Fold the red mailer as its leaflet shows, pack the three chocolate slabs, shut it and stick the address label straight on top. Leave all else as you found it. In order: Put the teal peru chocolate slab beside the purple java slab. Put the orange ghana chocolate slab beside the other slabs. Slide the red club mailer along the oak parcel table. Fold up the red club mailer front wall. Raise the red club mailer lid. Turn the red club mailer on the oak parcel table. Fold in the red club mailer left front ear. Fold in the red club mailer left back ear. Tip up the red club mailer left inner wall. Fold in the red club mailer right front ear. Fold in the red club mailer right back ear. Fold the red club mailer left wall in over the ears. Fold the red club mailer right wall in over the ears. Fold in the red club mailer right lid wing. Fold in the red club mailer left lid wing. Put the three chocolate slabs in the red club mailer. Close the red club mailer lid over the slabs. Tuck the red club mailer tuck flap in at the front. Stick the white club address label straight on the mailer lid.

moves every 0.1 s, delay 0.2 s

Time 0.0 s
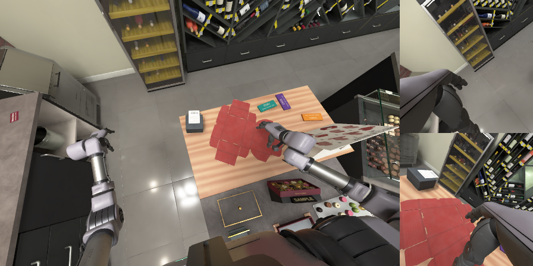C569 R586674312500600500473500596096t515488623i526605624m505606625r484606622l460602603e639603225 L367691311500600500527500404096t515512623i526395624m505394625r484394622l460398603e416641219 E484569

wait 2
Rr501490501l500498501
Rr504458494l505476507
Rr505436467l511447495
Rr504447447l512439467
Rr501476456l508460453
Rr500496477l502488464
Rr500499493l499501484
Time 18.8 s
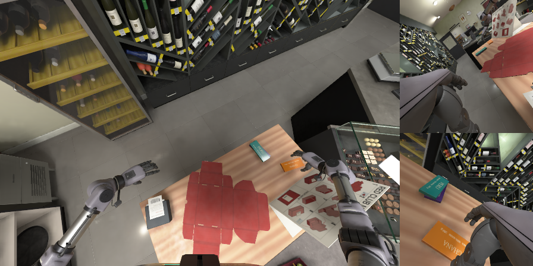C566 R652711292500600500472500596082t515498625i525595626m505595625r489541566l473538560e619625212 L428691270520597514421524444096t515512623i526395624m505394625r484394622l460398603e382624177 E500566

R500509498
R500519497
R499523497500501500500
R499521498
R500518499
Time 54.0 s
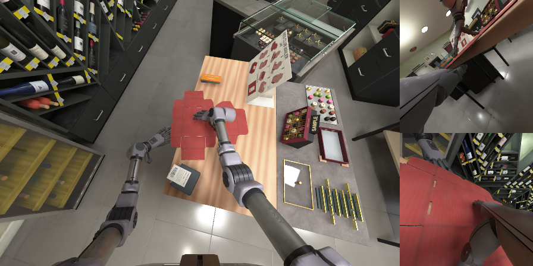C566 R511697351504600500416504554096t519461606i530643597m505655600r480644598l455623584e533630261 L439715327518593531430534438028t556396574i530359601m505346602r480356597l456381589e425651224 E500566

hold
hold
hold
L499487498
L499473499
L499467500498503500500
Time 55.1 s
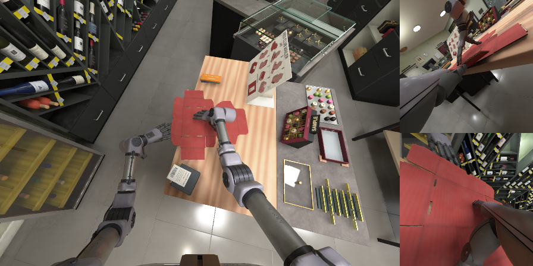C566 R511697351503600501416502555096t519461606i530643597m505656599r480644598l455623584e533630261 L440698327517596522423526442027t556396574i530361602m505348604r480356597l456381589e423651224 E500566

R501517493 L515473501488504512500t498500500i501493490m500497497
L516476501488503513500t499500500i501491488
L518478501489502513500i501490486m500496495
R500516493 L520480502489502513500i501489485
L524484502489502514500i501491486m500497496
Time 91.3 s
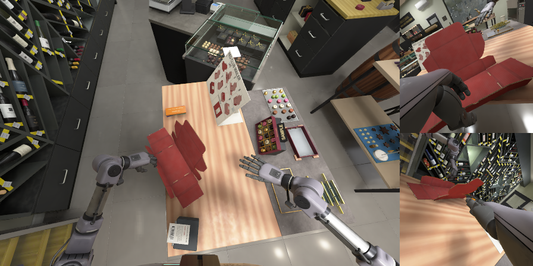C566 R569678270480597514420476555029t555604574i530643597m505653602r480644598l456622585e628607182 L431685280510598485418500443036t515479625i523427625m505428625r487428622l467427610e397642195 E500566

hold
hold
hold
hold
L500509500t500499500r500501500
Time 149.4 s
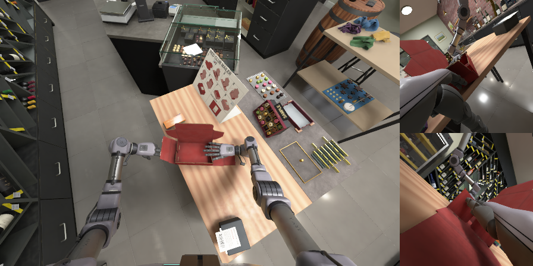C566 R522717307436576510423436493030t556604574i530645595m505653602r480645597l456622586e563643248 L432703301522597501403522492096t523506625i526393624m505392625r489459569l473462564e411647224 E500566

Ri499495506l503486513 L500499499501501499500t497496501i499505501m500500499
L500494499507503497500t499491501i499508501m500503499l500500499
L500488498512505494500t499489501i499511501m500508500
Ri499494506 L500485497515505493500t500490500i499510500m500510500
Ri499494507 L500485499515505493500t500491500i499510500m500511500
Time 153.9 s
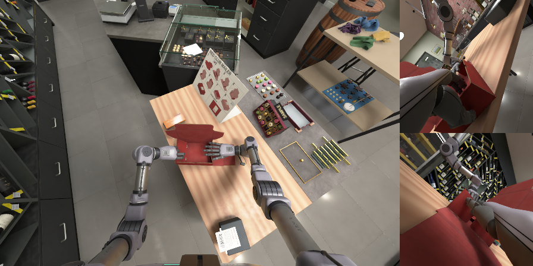C566 R522717307436576510423436494029t556604574i530644597m505653602r480645597l456622585e564643248 L463703302525592529403523508043t515474624i524414625m505418626r489460566l473462560e435654214 E500566

L497503498502498506500t500498500m500501500
L498502498501499504500t500498500m500500501
Ri499495505 Lt499498500
Lt499498500
Lt500498500m500501499
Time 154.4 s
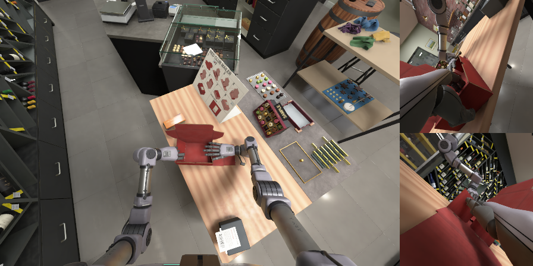C566 R522717307436576510423436494029t555604574i530644597m505653602r480645597l456622585e563643248 L462704302515593533401514506040t516471624i524414625m505417625r489460566l473462560e439655211 E500566

Ri499496504 Lt500498500
Ri499496504
Lt500499500m500501500
Ri499496505 Lt500499500m500500501
Lt500499500
Ri499497504 Lt500499500
Ri499497503 Lt500499500m500500499
Ri499497503 Lt500499500
Lt500498500
Rt499500501i499497504
Ri499498503
Ri499497504 Lt500498500
Ri499497504
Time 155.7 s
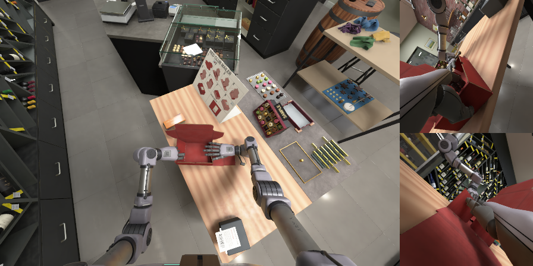C566 R522717307436576510423436494029t555604575i530643597m505653602r480645597l456622585e563643248 L462704302515593533401514506035t515465624i524414625m505416625r489460566l473462560e440655211 E500566

Rl504485514
Lt500498500
Rt500500499i499497504
Lt500498500
Rt499501499i499497504 Lt500498500
hold
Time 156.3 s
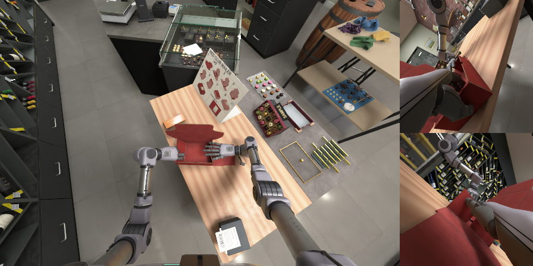C566 R522717307436576510423436494030t556604575i531645595m505653602r480645597l456622585e563643248 L462704302515593533401514506032t515462624i524414625m505416625r489460566l473462560e440655211 E500566

Rt498501500i499495506 Lt500498500
Rt499500500i499495506 L499502497t500498500
Ri499495506 L500502495t500497498i500504500m500502500
Ri499496504 L500503494t502480491i499513500m500511498r500500498l500500498
Ri499496504 Lt505466481i498522498m500519496r500500497
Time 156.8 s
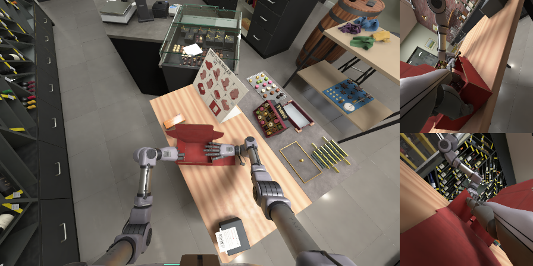C566 R522717307436576510423436494029t555604574i530644596m505653602r480645597l456622585e564643248 L462704301515593533401514506031t515461624i524414625m505416625r489460566l473462560e440655211 E500566

Rt498501500i499495504l504486513 L500502496500500500500t507462476i498524496m500521494l500500497
Rt499500501i499495504 Lt507465478i499520496m500517495r500500497
Rt498501501i499495504 Lt507465478r500500497l500500498
Rt499500501i499498503 Ll500500498
Ri499499502 Lr500500497l500500498
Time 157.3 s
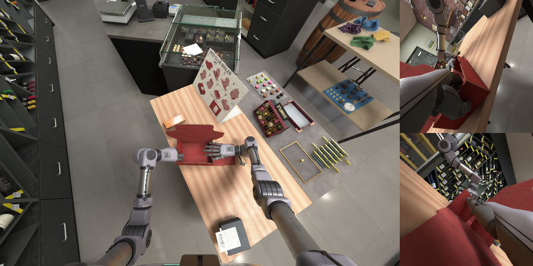C566 R522717307436576510423436493027t555604574i530640599m505653602r480645597l456622585e564643248 L461705300514593533401513506015t514455622i523424625m505426624r489460562l473462557e439655210 E500566

Rt498501500i499499502 Lt508465477l500500498
Rt500500499i499498503 Lr500499497l500499498
Ri499498503
R500512493t497501500
R501512493t499500500 Lt508465478r500499499l500499498
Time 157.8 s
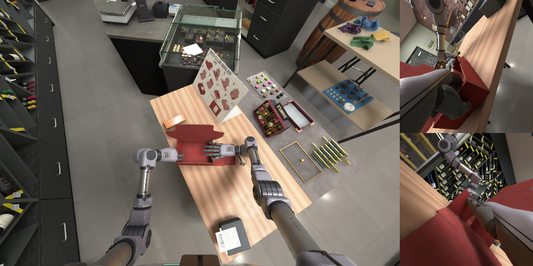C566 R522717307436576510423436493028t555604574i530642598m505653602r480645597l456622585e564643248 L461705300514593533401513506014t514454622i523424625m505426624r488459558l473462553e439655210 E500566

Rt500500501i499497504
Rt502499500i499497504l504485514
Rt500500501i499496504 L503500499r500499499l500499499
hold
Ri499496504
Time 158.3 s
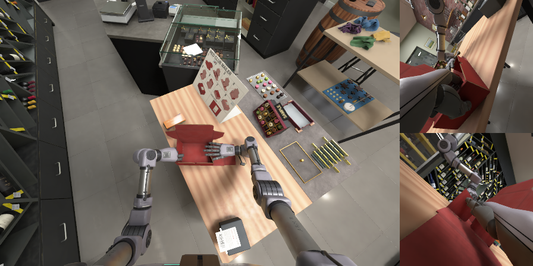C566 R522717307436576510424436493030t556604574i530644596m505653602r480645597l456622585e564643248 L461705300514593533401513506014t514454622i523424625m505426624r488458557l472461551e439655210 E500566

R501512493496501496500t501500500i499497503
Rt499500499i499497503
Rt501500499i499497503
Ri499498503 L502500499
Rt500501500 L500501498
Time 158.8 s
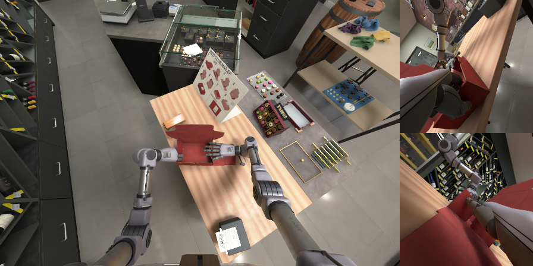C566 R522717307436576510423436493029t556604574i530642598m505653602r480645597l456622585e564643248 L461704300514593533401513506014t515454622i523424625m505426624r488457556l472460551e439655210 E500566

Rt499500500i499498503 L497501498t508467479
R501512493t499500500i499497504l504484514 L495502497
Rt498500500i499496504 L494502497t506473484i499516496m500513496r500499499
Rt495502500 L493502496t506477487i499515497m500512497
Rt498501500 L493503496t506474484i499518496m500516496
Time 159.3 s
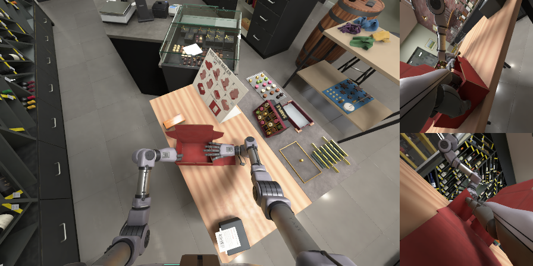C566 R522717307436576511423436493030t556604574i530644596m505653602r480645597l456622585e563643248 L460705300515593533401514506013t515452621i523423625m505425624r488457556l472460551e438655210 E500566

Rt502499500i499497504 Lt507471481i499521495m500519494
Ri499496505 Lt506472482r500500501
Ri499496505
Ri499496505
Ri499496505 Lt507473483
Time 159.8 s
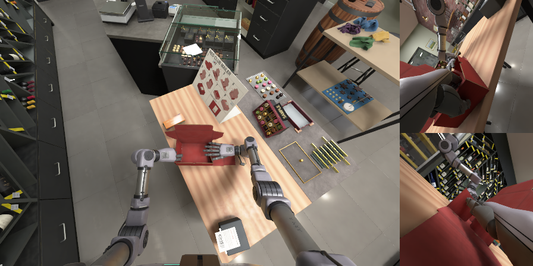C566 R522717307436576511423437493029t555604574i530644596m505653602r480645597l456622585e563643248 L460705300516593533401515506012t515450621i523422625m505424624r488456555l472460551e436655209 E500566

Ri499496505
Ri499496505
Ri499495506
Ri499494506
Ri499494506
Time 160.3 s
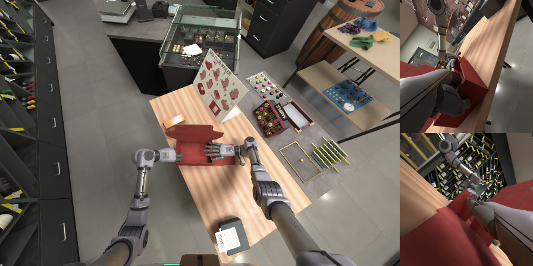C566 R522717307436576511423436493030t556604574i530645595m505653602r480645597l456622586e563643248 L460705300516593533401515506012t515450621i523422625m505424624r488456556l472460551e436655209 E500566

Ri499494506l504486514 L495502496499500499500
L495503496499500492500
Rt499500500i499496505l504485514 L495503496499500488500
Ri499496505l504485514 L497502497499500489500t507475484
Ri499496505 L498501497500500492500t507473484i499521495m500520494
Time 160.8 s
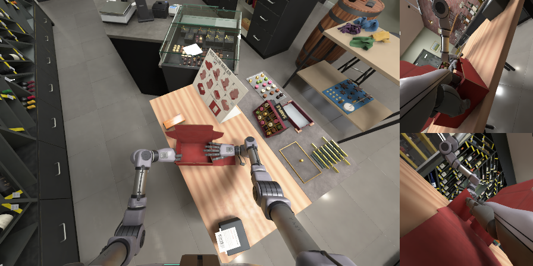C566 R522717307436576511423436493029t556603574i530642598m505653602r480645597l455623584e563643248 L460705300523592533403522506010t515449621i523424625m505425624r488456556l472460551e433655210 E500566

Rt498501500i499496505 L498500497500500495500
Ri499496505l504485514 L499500497t507473484m500517494
Ri499495505 Lt508472484i499517495m500518494
Rt499501500i499496505 Lt508472483
Ri499496505 Lt508474485i499516495m500517494
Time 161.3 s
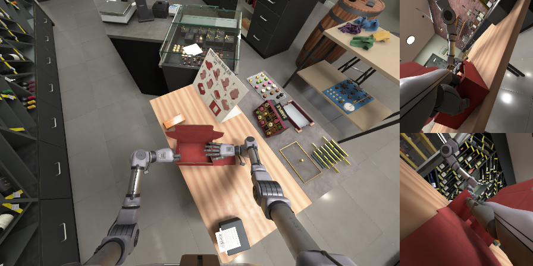C566 R522717307436576511423436493030t556604574i530644596m505653602r480645597l456622585e564643248 L460705300532589533405532506003t514448621i523430624m505429624r488456556l472460551e428654210 E500566

Ri499495505 Lt507474484
Ri499494506 Lt508472483i499517495m500519493
Rt501499500i499494506
Ri499496504 L500500497500500503500t507474484i499516495m500517493
Ri499496504 L502500497500500511500
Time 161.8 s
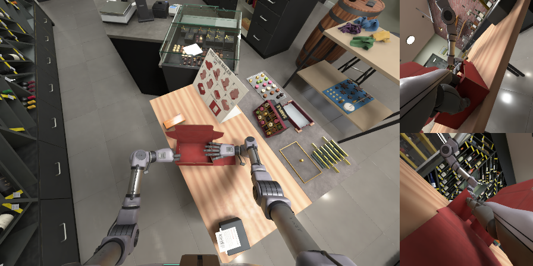C566 R522717307436576511423436493028t555604574i530642598m505653602r480645597l456623585e564643248 L460705300532589533405532506003t515447621i523430624m505429624r488456556l472460551e428654210 E500566

Rt500500501i499496504 L503500497500500516500t507478488i499514496m500516494
Ri499496505 L503501498500500518500t507474484i499516495m500517493
Ri499496505 L503502497500500515500t507472482i499517494m500517493
Ri499496504 L501503497500500509500t507470481i499519494m500518493
Rt501500500i499497503 Lr500500501
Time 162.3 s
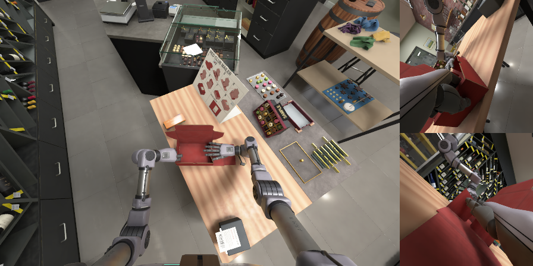C566 R522717307436576510423436493028t555604575i530642598m505653602r480645597l456622585e564643248 L460705300511594534401509506003t515448622i523430624m505430623r488457555l472460551e438655209 E500566

Ri499498503l504484513 L500504497t507470482
Rt502500499i499498502
Rt499500499i499497503 L500505497t506475487i499516496m500515496
Rt502500499i499496504l504483514 L500507497t505481491i500513497m499512497
R501512492t499501500i499497504l504484513 L500509497t504484492i500511497m499510497
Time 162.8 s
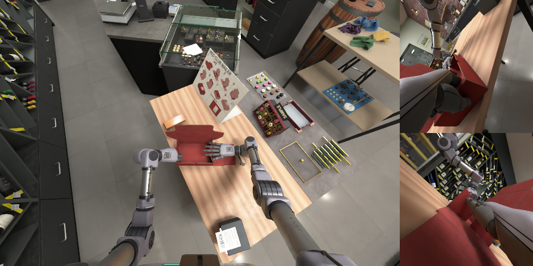C566 R522718307436576511423436493029t556604574i530643597m505653602r480645597l456621586e564643248 L460704300507594534400505506003t515448622i523430624m505430623r488457554l472460551e442655209 E500566

Rt494502500i499496504 L500511497t503486493i500510497m499509497
Rt498501501i499497504l504485513 L500512497t502481490i499508499m500508498
Rt500500501i499497504 Lt502482491i499507499m500507499
Ri499497504 Lt502483492m500506499
Rt502499500i499497504 Lt502485493i499507499
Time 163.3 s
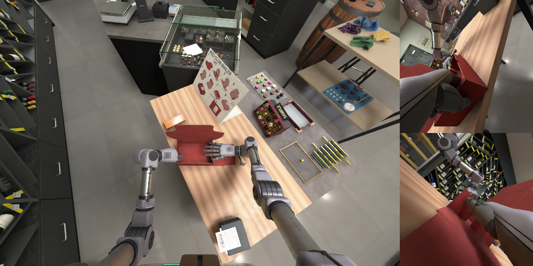C566 R522718307436576511423436493029t556604574i530643597m505653602r480645597l456620586e564643248 L460705300508593535400506506004t515448622i523429624m505430623r488457555l472460551e442655209 E500566

R501510493t501500500i499496504l504486513
R501504493i499496504
R501499492i499497504 Lt502486493i500507499
R501494493t501500500i499498502l503487512
R509492494495501498500t500499500i500501499 Lm500506499
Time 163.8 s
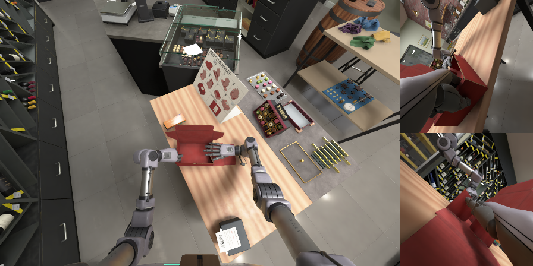C566 R522716307437577510423437493028t557604574i530641599m505653602r480645597l457618589e564644246 L460704300508593535400506506004t515448622i523428625m505429624r488457555l472460551e442655209 E500566

R528492491495501498500t499500500i500502497
R545492488495501498500t497501500l501497503
R554491487495501498500t497501500i500502498l500501500
R553490488495501497500t495502500l500504497
R549491487496503495500t501500500l498508493
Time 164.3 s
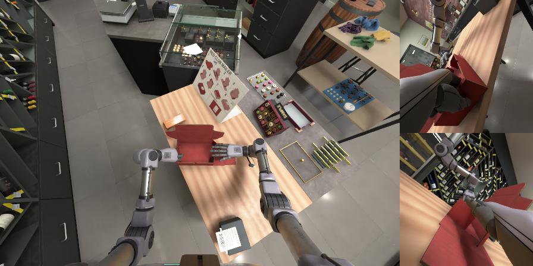C566 R535711303439579506421439498029t556604574i530642598m505653602r480645597l459608599e571647237 L460704300508593535400506506004t515448622i523428625m505429624r488457555l472460551e442655209 E500566

R540493485496505492500t501500500l498509491
R533495483496507488500l498508492
R528495483496509486500
R526494482496510485500t501499500l499504496
R525493482496510485500
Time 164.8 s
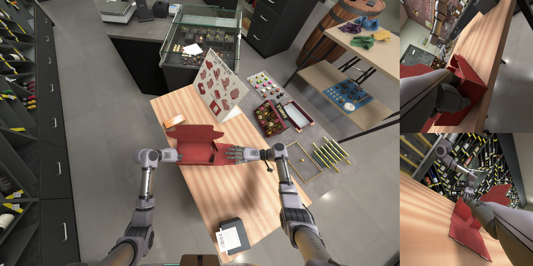C566 R558707296452588505413452510029t556604574i530643597m505653602r480645597l456619589e587647224 L460704300508593535400506506004t515448622i523428625m505429624r488457555l472460551e442655209 E500566

R524493482496509485500t500500499
R523493483496509485500t500501500
R522493483497509485500
R518494486497507487500
R509497492499504493500
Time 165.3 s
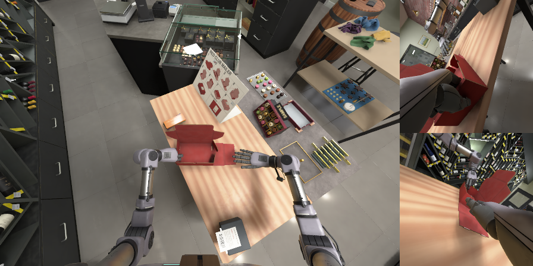C566 R572704287480598504407479529029t556604574i530643597m505653602r480645597l456622586e597644204 L460704300508593535400506506004t515448622i523428625m505429624r488457555l472460551e442655209 E500566

hold
hold
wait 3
R502500499
hold
hold
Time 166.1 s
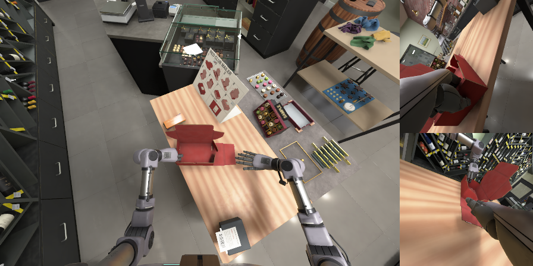C566 R575703284489599504407488534029t556604574i530643597m505653602r480645597l456622586e601641198 L460704300508593535400506506004t515448622i523428625m505429624r488457555l472460551e442655209 E500566

hold
L501513497
L501515497
L501517497
hold
L501518496497500502500
hold
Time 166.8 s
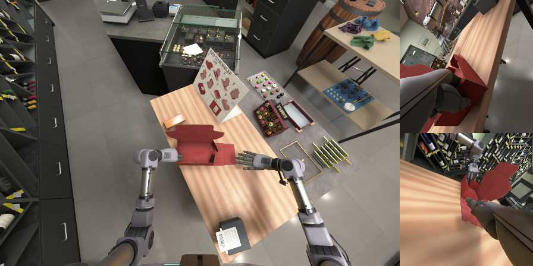C566 R575703284488599504407488534029t556604574i530643597m505653602r480645597l456622586e601641198 L460705300508593536400506507004t515448622i523428625m505429624r488457555l472460551e442655209 E500566

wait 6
L501514497497499504500t502489495i500505499m500505499
L501510497497499505500t501492496i500504499m500504499
L501507497497500506500t501495498i500502500m500503500
L500505497498500506500t501496499m500502500
L500505497t501497499i500502500m500502500
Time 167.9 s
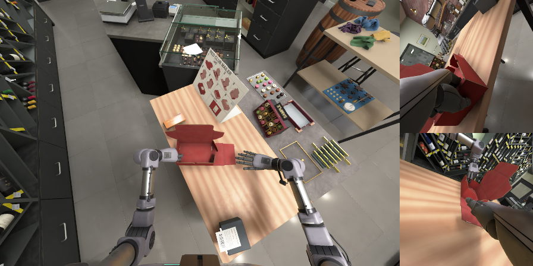C566 R575702284489599504407488534029t556604574i530643597m505653602r480645597l456622586e601641198 L460704300505594535400504506005t515448622i523428625m505428624r488457555l472460551e443655209 E500566

Lt500498499m500502499
Lt500499499
Li500502500r500500502l500500501
L500508498t500499500m500502500
L500511497i500501500r500500503
L500514497m500501500
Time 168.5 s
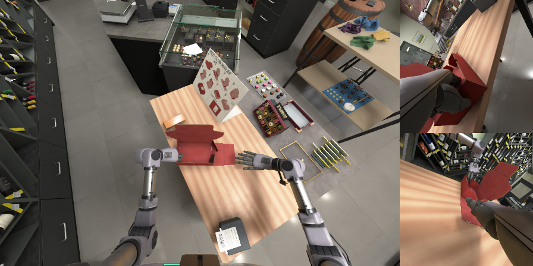C566 R576702284489599504407488534029t556604574i530643597m505653602r480645597l456622586e601641198 L460704300502594534400500506007t515449622i523426625m505427625r488458555l472460551e445655209 E500566

L500516497r500500503l500501501
L500517497t501500500
Lt500499500i500502500m500502500r500499503
hold
hold
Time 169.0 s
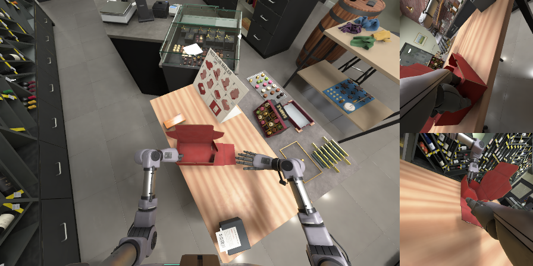C566 R575703284488599504407488534029t556604574i530643597m505653602r480645597l456622586e601641198 L460704300504593536400501506008t516449623i523426625m505427625r488459555l472461553e445655209 E500566

L500514496t501491496i499507499m500507498r500499504l500500501
L500512496t503479489i499513497m500513496
Lt505471483i499518496m500517494r500499503l500499500
Lt505472483i499517495r500498501l500499499
Lt505472483i499518495m500517494l500499498
hold
Lr500498501
Ll500500499
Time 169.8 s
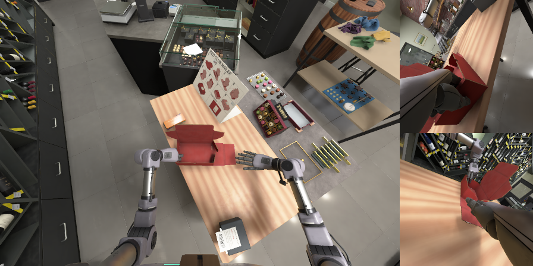C566 R575702284489599504407488534029t556604574i530643597m505653602r480645597l456622586e601641198 L460704300503593536400501506003t515446622i523427625m505428625r488459555l472460552e445655209 E500566

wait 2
L500514496t504477488i499514497m500513496
L500516496t504482491i499511498m500511497
L500519496t503485493i499510498m500509497
L500520496t503487494i499509498m500508497
L500521496t502489495i499508499m500508498
L500521496496500503500t502490495i499507498m500507498
Lt501490496i500506499m500506498
Lt501491496
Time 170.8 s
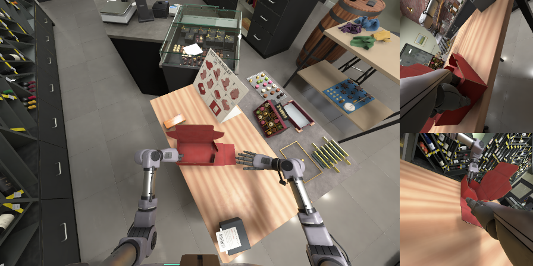C566 R575703285488599504407488534029t556604574i530643597m505653602r480645597l456622586e601641198 L460705301504593537400502506004t515447623i523427625m505428625r488458554l472460551e445655209 E500566

hold
Lt501491496
L499520496t501494497i500504499m500504499r500500501
L499516496t500498499i500501500m500501500
L499512496t500501500i500499500m500499500r500500501
L499508496r500499500
L500505496t500501500i500499500m500499500
L501504497497500501500
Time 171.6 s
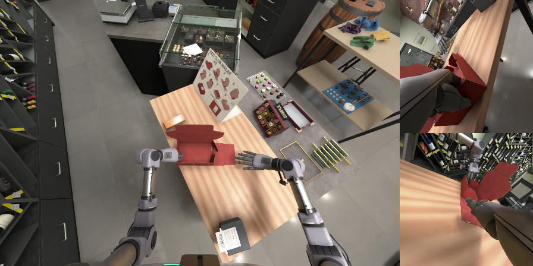C566 R576702285489599504407488534029t556604574i530643597m505653602r480645597l456622586e601641198 L460704300503593535400501506008t515449623i523426625m505427625r488458554l472460551e445655209 E500566

L502503498498500499500t500503500i500497500m500497500r500500501
L502503498499499498500t500510500i500495500m500495500r500502503l500501502
L503503499499499497500t500514501r500502507l500501504
L503502499499500497500t500516501i500498500m500498500r500502512l500501505
L502501500499500497500t500515501i500501500l500501505
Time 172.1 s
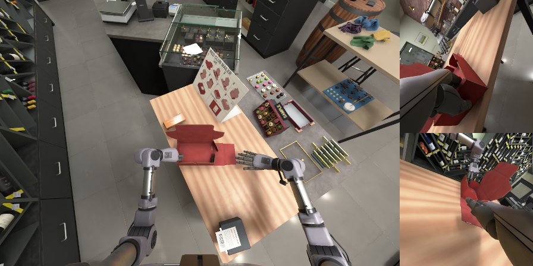C566 R576702284489599504407488534029t556604574i530643597m505653602r480645597l456622586e601641198 L460704300505594533400503505017t515455623i523422625m505423625r488459555l472460552e445655209 E500566

L502501500500499497500t500511501i500502500m500502500r500500507l500501504
L503501501500499497500r500499508l500501503
L503500500500499497500r500499507l500501502
L503500500500499497500
L502499500500500497500t500501500i500501500m500501500r500500499
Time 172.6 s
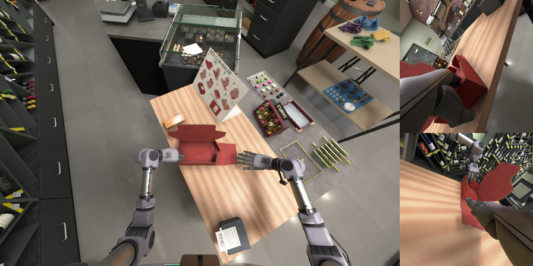C566 R576702284489599504407488534029t556604574i530643597m505653602r480645597l456622586e601641198 L462704300510594533401509504035t515473624i523422625m505422625r489460569l473462558e443655209 E500566

L502499501500500497500i500502500m500501500r500500495
Li500503500m500502500
Lm500502500
Li500503500m500503500
Li500503500m500503500
Li500503500m500503500
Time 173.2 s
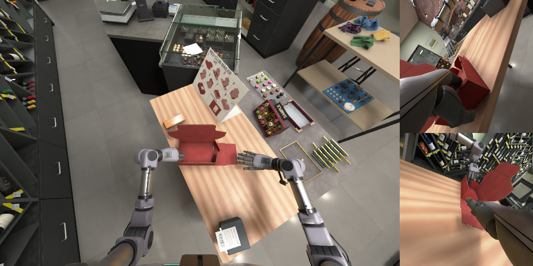C566 R576702284489599504407488534029t556604574i530643597m505653602r480645597l456622586e601641198 L463704300514593533401514503033t515474625i523425625m505426625r489460567l473463559e441655209 E500566

Li500503500m500503500
L500500501
Li500502500
L500500501i500502500
Li500503500
hold
Lm500501500
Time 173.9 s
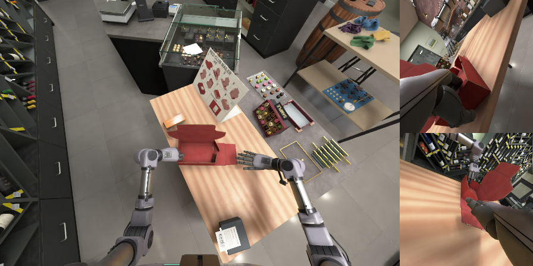C566 R576702284489599504407488534029t556604574i530643597m505653602r480645597l456622586e601641198 L463704300514593533401514503029t515474624i523430625m505429625r489460567l473463559e441655209 E500566

Lm500502500
Lm500503500
L501500500t500497500i500503500
L502500501t500495500i500505500m500505500
L502500501t500495500
L502500501t500495500i500505500m500505500
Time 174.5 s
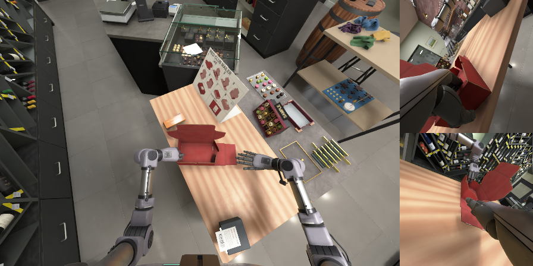C566 R576702284489599504407488534029t556604574i530643597m505653602r480645597l456622586e601641198 L463704300514593533401514503026t515473625i522433625m505432625r489460567l473463559e441655209 E500566

L502500501t500495500i500505500m500505500
L502499501t500495500i500505500m500505500
L502499501t500495500i499506500m500505500
L503499501501500500500t500495500i499506500m500505500
L503500501t500500499i499506500m500505500
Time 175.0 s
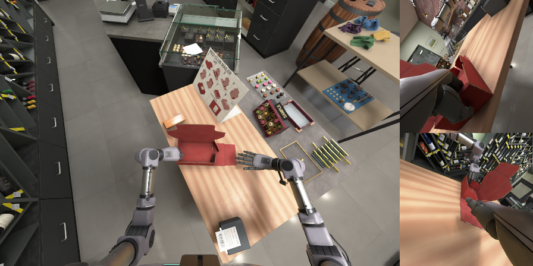C566 R576702284489599504407488534029t556604574i530643597m505653602r480645597l456622586e601641198 L464703301514593533401514503011t515465625i522440626m505439625r489460567l473463559e443655210 E500566

L502500501t501494498i500502499m500502499r500500499
Lt502487495i500504497m500503497r500500497l500500498
L500502500t502480493i500506496m500505496
L500504500i499508497m500507497r500500497l500500497
L500505500i499509497m500507497r500500497
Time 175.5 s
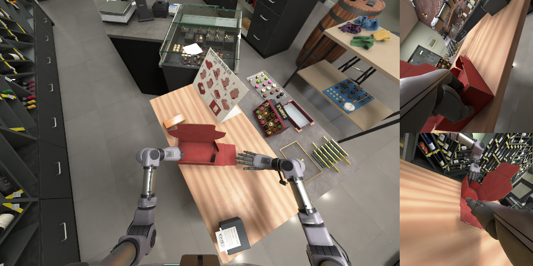C566 R576702284489599504407488534029t556604574i530643597m505653602r480645597l456622586e601641198 L465703301514593534401514503007t515464624i521443626m505442625r489460566l473463559e444655210 E500566

L500507500t502485495r500500497l500500498
L500510499r500500497l500500498
L500511499t503485495r500500497l500500498
L500512499
L500512499r500499497l500499498
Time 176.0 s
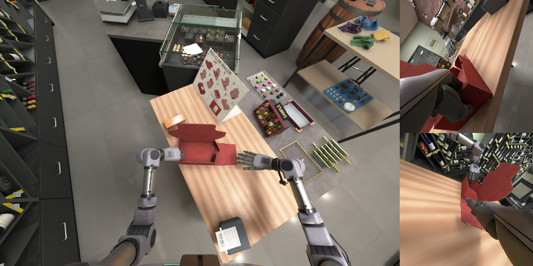C566 R576703284489599504407488534029t556604574i530643597m505653602r480645597l456622586e601641198 L465705302514593534401514504004t514462624i521443625m505442625r489460561l473462555e444655210 E500566

hold
hold
Lr500499498l500499499
L500511498
R496505509500498500500
